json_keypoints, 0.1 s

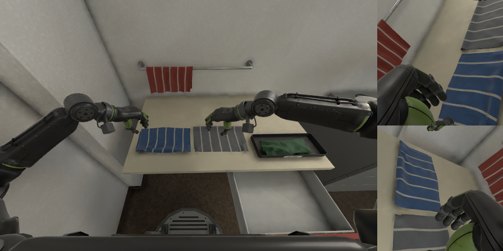R 453 -120 924, 3 7 -100, 47 88 8, 47, tips 15 16 124, 21 77 125, 4 78 126, -12 78 122, -28 80 109. L 456 209 936, 7 -6 -100, -70 70 -9, 26, tips 15 -26 124, 21 -67 125, 4 -67 125, -12 -67 122, -28 -70 109. Base. Head 0 49. Camera 106 1 1357, 66 0 -75, 0 -100 0
{"right": {"points": [449.0, -128.8, 1043.2, 437.1, -149.7, 921.0, 468.8, -91.2, 926.2], "thumb": [14.6, 16.0, 124.3], "index": [21.4, 77.4, 125.2], "middle": [3.5, 78.2, 125.6], "ring": [-12.4, 78.3, 121.6], "little": [-28.0, 79.7, 109.1]}, "left": {"points": [446.9, 215.6, 1055.8, 439.3, 225.1, 934.2, 471.8, 192.6, 938.4], "thumb": [15.2, -26.2, 124.3], "index": [21.0, -67.5, 125.2], "middle": [3.9, -67.4, 125.1], "ring": [-12.4, -67.5, 121.7], "little": [-27.6, -69.7, 109.3]}, "base": [0.0, 0.0, 0.000], "head": [-0.002, 0.850]}

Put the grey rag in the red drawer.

{"right": {"points": [446.7, -129.3, 1044.3, 435.3, -150.3, 922.0, 467.0, -91.6, 927.3], "thumb": [14.8, 16.1, 125.1], "index": [21.3, 77.3, 125.9], "middle": [3.6, 78.2, 125.5], "ring": [-12.3, 78.6, 121.6], "little": [-28.0, 79.9, 109.1]}, "left": {"points": [444.6, 215.4, 1056.8, 437.3, 224.9, 935.2, 469.7, 192.4, 939.5], "thumb": [15.1, -26.3, 124.3], "ring": [-12.1, -67.6, 122.1], "little": [-27.5, -69.4, 109.2]}, "base": [21.4, 2.5, 0.000]}
